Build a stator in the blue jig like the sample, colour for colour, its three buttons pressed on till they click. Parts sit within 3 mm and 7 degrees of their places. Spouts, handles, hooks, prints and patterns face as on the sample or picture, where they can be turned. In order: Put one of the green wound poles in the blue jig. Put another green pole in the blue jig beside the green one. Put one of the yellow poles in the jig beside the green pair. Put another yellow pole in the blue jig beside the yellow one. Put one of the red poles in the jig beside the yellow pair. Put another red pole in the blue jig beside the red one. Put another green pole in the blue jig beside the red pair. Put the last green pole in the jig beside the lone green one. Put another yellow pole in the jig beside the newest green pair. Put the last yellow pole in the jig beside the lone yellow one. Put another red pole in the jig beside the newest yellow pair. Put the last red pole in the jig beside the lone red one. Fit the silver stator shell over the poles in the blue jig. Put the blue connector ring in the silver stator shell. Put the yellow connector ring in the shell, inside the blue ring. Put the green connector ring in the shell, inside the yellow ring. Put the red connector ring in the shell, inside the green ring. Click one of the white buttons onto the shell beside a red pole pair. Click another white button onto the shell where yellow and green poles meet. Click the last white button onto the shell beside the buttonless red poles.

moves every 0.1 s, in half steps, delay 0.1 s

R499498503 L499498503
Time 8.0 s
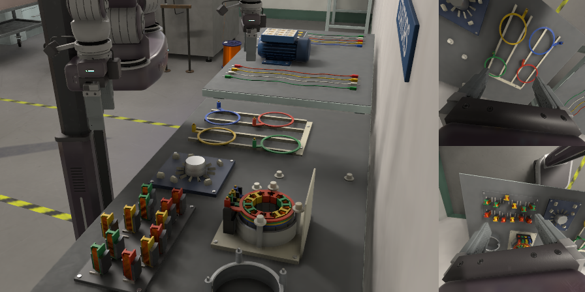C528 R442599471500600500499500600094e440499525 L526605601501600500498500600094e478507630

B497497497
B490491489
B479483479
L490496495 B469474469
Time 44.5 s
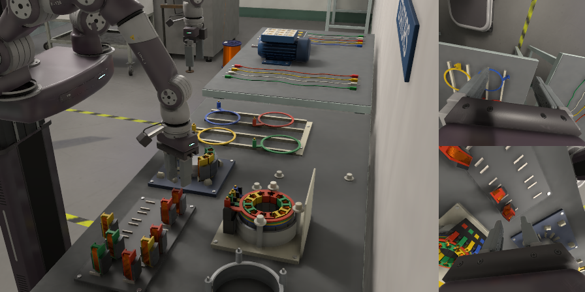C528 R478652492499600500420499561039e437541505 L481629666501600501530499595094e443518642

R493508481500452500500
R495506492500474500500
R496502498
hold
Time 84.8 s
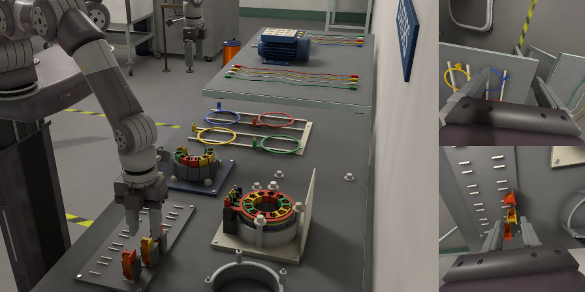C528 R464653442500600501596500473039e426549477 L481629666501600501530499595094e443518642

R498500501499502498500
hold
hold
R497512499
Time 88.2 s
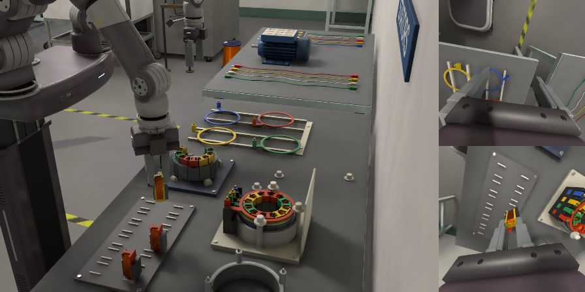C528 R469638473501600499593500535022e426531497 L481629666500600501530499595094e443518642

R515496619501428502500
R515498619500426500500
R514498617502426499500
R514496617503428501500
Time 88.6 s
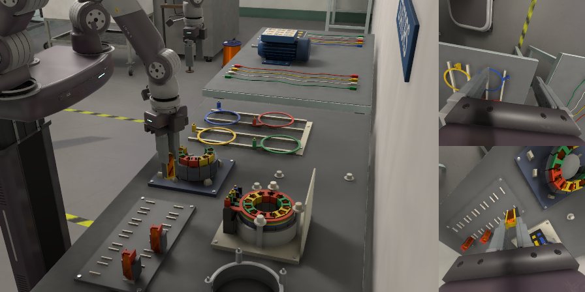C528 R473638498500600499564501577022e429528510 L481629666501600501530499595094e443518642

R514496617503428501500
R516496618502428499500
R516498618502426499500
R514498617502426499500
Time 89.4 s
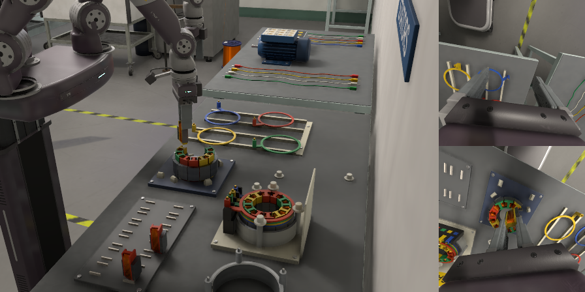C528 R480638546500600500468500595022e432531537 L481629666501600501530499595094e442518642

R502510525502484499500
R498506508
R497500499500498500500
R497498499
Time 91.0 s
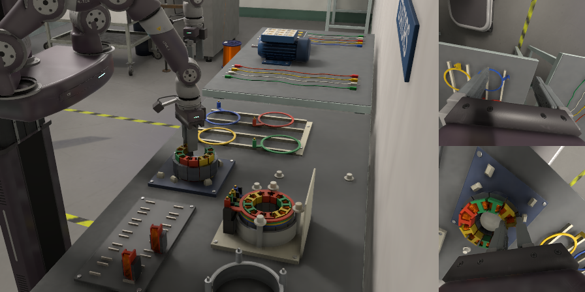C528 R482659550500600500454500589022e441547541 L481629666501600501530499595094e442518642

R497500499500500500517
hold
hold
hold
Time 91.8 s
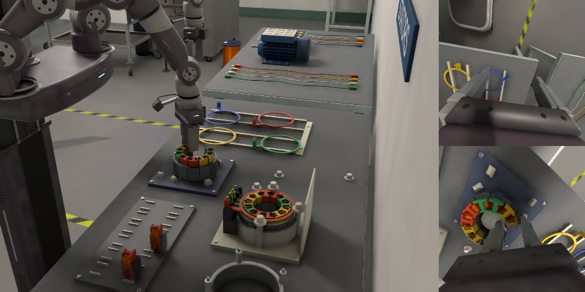C528 R482657550500600500454500589039e440546541 L481629666501600501530499595094e442518642

R480464418500548500500
R477478394500558500500
R473492384500564500500
R475498383500566500500
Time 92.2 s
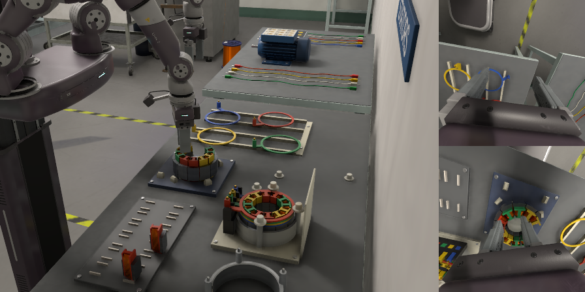C528 R478651533500600501487499599039e437538532 L481629666501600501530499595094e442518642

R472500383498566501500
R472500383498566501500
R472500383498566501500
R474500381498566501500
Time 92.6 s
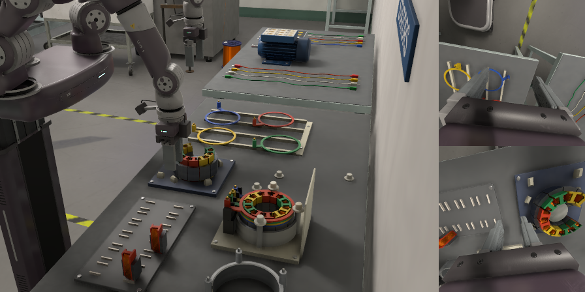C528 R473651509500600501534499594039e435536517 L481629666501600501530499595094e443519642

R474502381498566501500
R474502381498566501500
R473500384497566499500
R475500383497566499500
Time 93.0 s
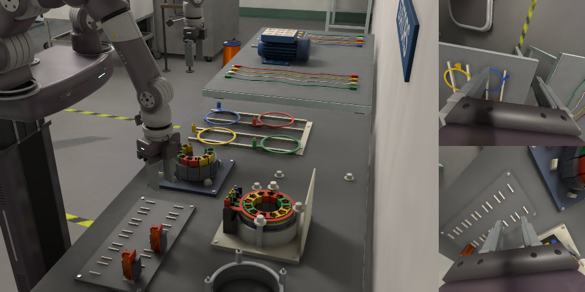C528 R468651485500600501573499568039e432537502 L481629666501600501530499595094e443519642

R474500381498566501500
R472502383498566501500
R474502381497566499500
R474502381497564499500
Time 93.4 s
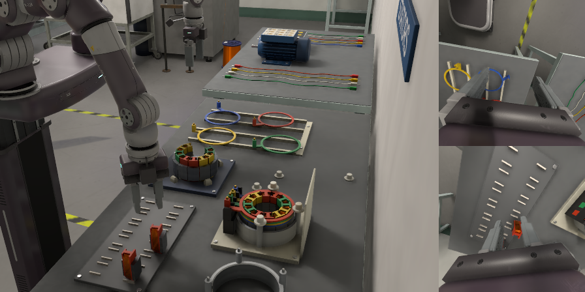C528 R462651461500600501596500527039e427540488 L481629666501600501530499595094e443519642

R475500383498564501500
R476502392498560501500
R478506407497552499500
R484510434497536499500
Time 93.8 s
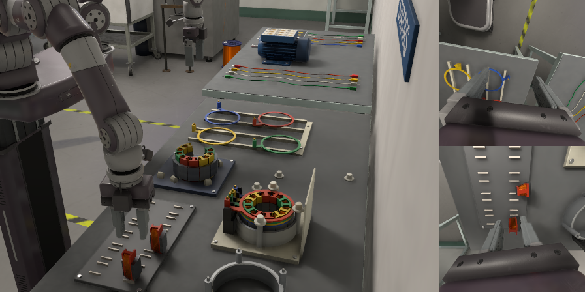C528 R457652438500600500599500483039e423547476 L481629666501600501530499595094e443519642

R490512462499522498500
R495508484
R497502495498504501500
hold
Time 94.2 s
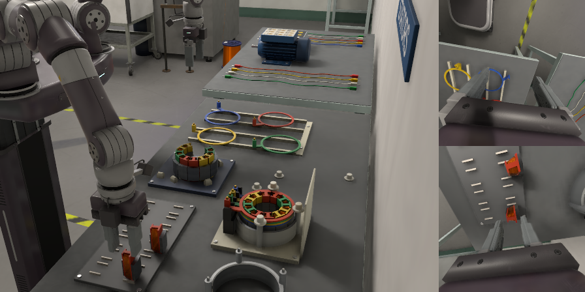C528 R456654431501600500595499470039e421552470 L481629666501600501530499595094e443518642

R498498501
R498500501
R499510503
R501522502
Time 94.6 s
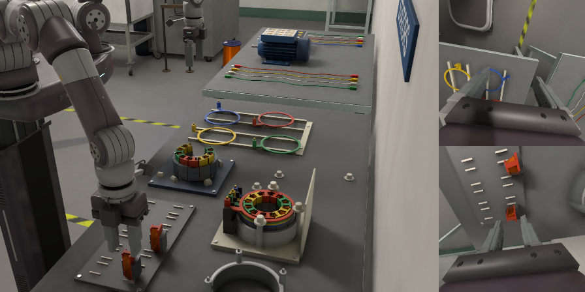C528 R456654430500600500595500469039e421552470 L481629666501600501530499595094e443518642

R499528503
R499524503
R499514503
hold
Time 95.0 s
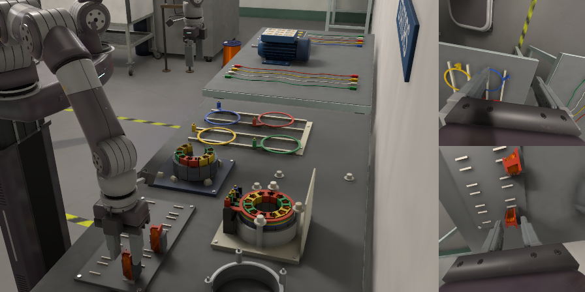C528 R456660431500600500595500469039e422556470 L481629666501600501530499595094e443518642

hold
hold
R497498499501500497475
hold
hold
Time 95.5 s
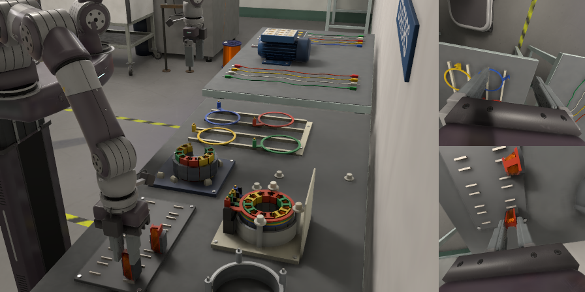C528 R456660431501600500595499469021e422556470 L481629666501600501530499595094e443518642

hold
R498486501
R498466501
R500432504498496501490
R503398515500492500500
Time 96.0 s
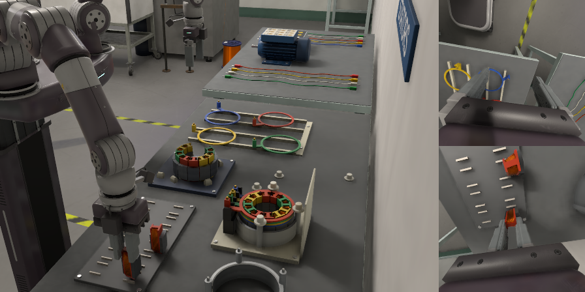C528 R456657431501600500595499469022e421554470 L481629666501600501530499595094e443518642

R510396546500482500500
R520426587501466502500
R527462616501452502500
R530484628501446502500
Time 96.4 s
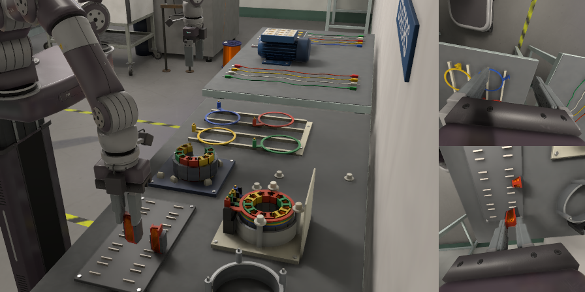C528 R458639440501600499599499483022e420538479 L480629666501600501530499595094e442518642

R531494630502444499500
R531496630502444499500
R528496629503444501500
R528496629503444501500
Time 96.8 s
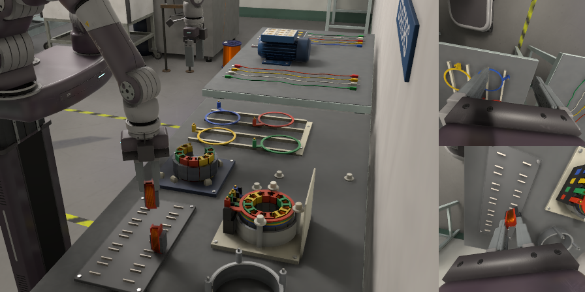C528 R465638466501600499598500522022e424531493 L481629666500600501530499595094e443518642

R531498630502444499500
R531498630502444499500
R531498630502444499500
R528496629503444501500
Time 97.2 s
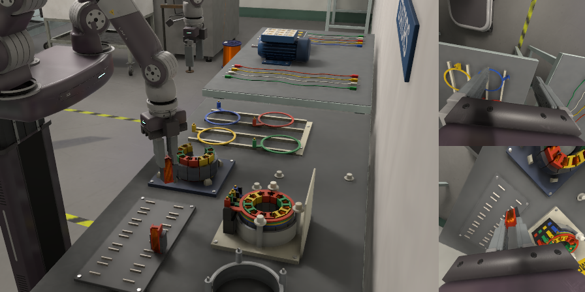C528 R472637493501600499581500558022e428529508 L481629666501600501530499595094e443518642

R528496629503444501500
R530498628502444499500
R531498630502444499500
R530498631503444501500
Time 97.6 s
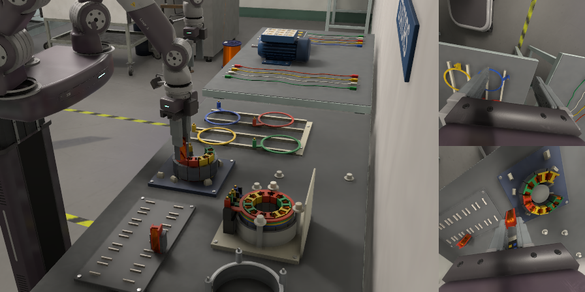C528 R479637519501600500552500585022e432529522 L481629666501600501530499595094e443518642

R528498625503446501500
R526500614502450499500
R521506591502460499500
R512512559502474499500
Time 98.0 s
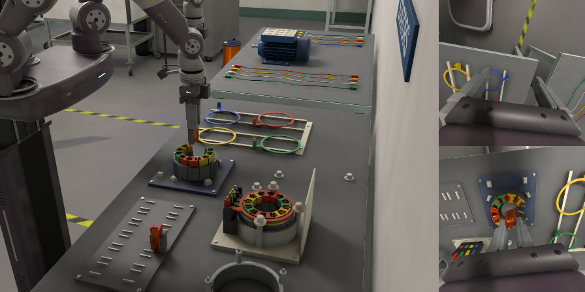C528 R486637545500600500517500599022e435534536 L481629666501600501530499595094e442518642

R507512529502486499500
hold
R498500501
hold
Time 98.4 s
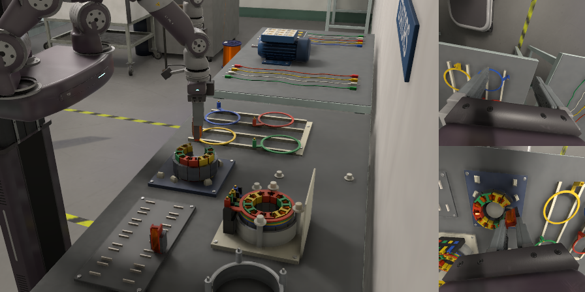C528 R488640553500600500504500600022e437537541 L481629666501600501530499595094e442518642

hold
hold
hold
R498496497
hold
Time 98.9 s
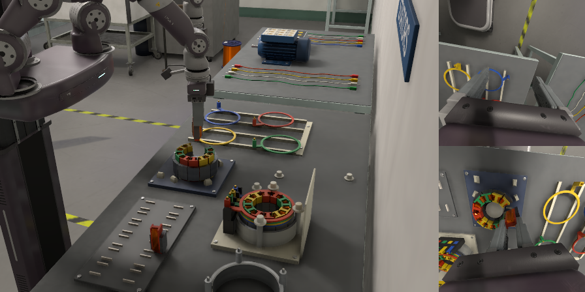C528 R488640553500600501504499600022e437537541 L481629666501600501530499595094e442518642

R496496498
hold
hold
R497514495
R496532493
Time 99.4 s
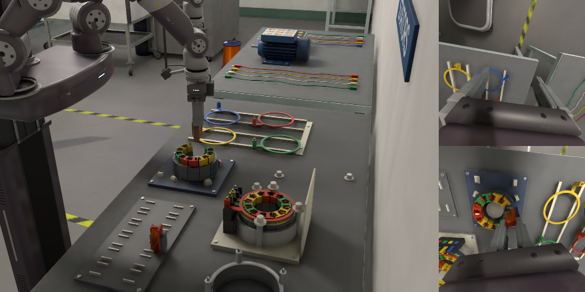C528 R488640553500600501504499600022e437537541 L481629666501600501530499595094e442518642

R495550492
R496560491
R495560492
R495550492
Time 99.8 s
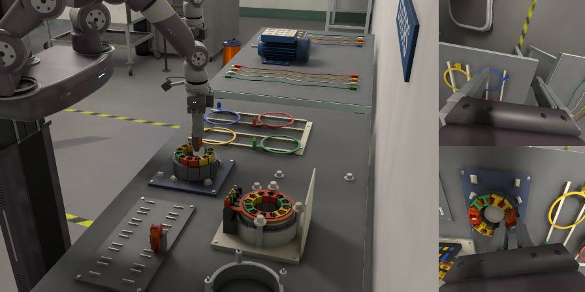C528 R488650552500600501504499600022e440544541 L481629666501600501530499595094e442518642

R496536493
R497522495
R497508499
hold
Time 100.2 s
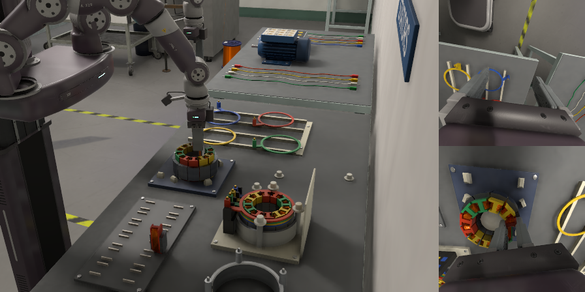C528 R488659551500600501504499600022e442550541 L481629666501600501530499595094e442518642

hold
hold
R496500498501500502517
hold
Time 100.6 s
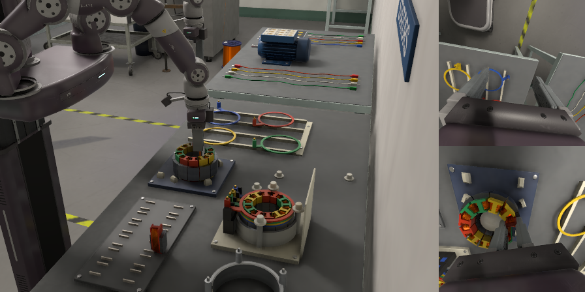C528 R488659551500600501504499600022e442550541 L481629666501600501530499595094e442518642

hold
hold
R498488497
R497470495500498500500
R492458472500488504500
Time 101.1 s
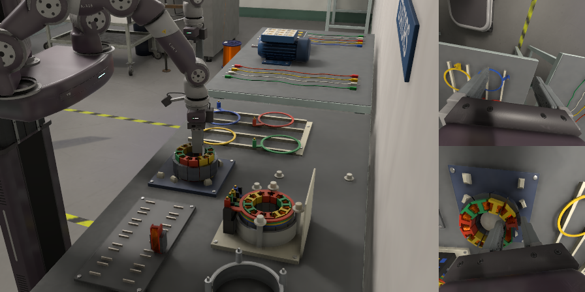C528 R487658551500600501504499600039e442549540 L481629666501600501530499595094e442518642

R483460433499472510500
R474472400497460518500
R471486385497452521500
R471494381494450520500
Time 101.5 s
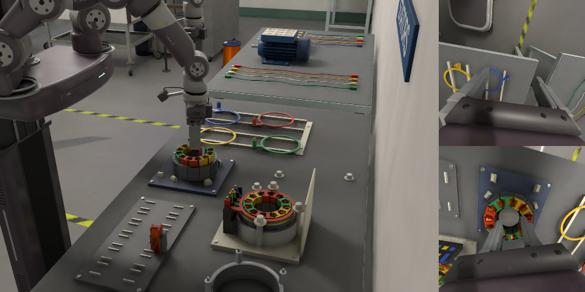C528 R484651539493600500487499599039e441544533 L481629666501600501530499595094e442518642

R471496381491450520500
R471496381490452521500
R471498378487452520500
R472498375486450519500
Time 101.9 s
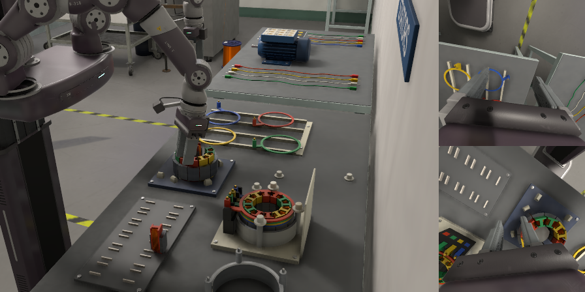C528 R479650514480598491453499588039e442545522 L481629666501600501530499595094e442518642

R475496376484450515500
R475496376483450514500
R475496376483450514500
R475496376480450513500
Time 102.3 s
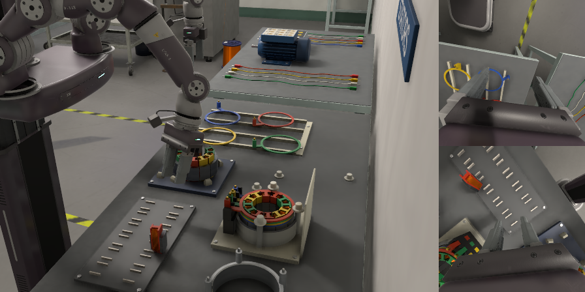C528 R474650489475593473426500567039e442546513 L481629666501600501530499595094e442518642

R478496376479450511500
R479498383479452509500
R483498392480456506500
R486502416483466504500
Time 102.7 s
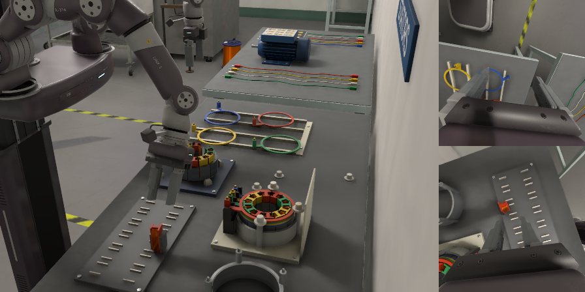C528 R469649464480586453407499538039e439546504 L481629666501600501530499595094e443518642

R491508446489478502500
R496508472494488499500
hold
hold
